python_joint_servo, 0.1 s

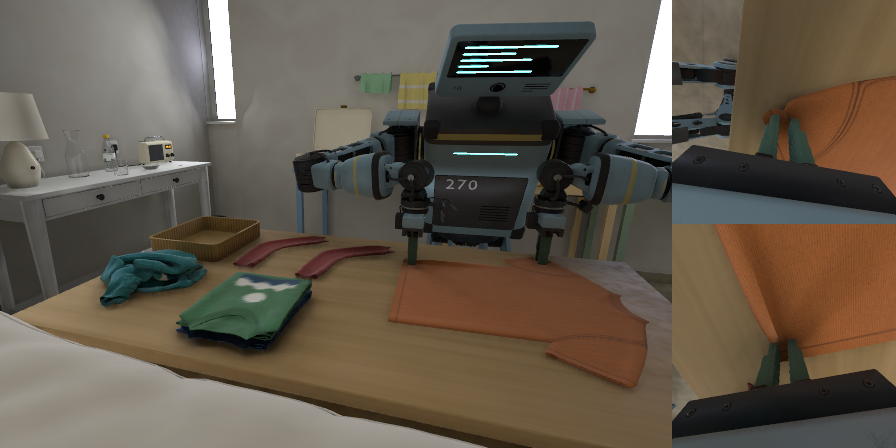R joints 108 44 -81 122 79 -94 -13, 431 -171 14, 1 0 -100, 100 0 1, 13. L joints 112 41 -88 137 79 -93 6, 346 140 14, 0 0 -100, 100 1 0, 14. Torso joints 296. Base. Camera 1339 -121 354, -93 -25 -27, -26 97 0
right.servo_j([1.893, 0.774, -1.416, 2.138, 1.382, -1.642, -0.227])
right.gripper.move(0.013)
left.servo_j([1.947, 0.719, -1.534, 2.388, 1.385, -1.615, 0.097])
left.gripper.move(0.014)
torso.move(0.296)
base.move(0.000, 0.000, 0.000)

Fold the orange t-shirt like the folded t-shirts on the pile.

right.servo_j([1.889, 0.771, -1.419, 2.126, 1.377, -1.638, -0.236])
right.gripper.move(0.009)
left.servo_j([1.945, 0.719, -1.535, 2.377, 1.382, -1.612, 0.086])
left.gripper.move(0.009)
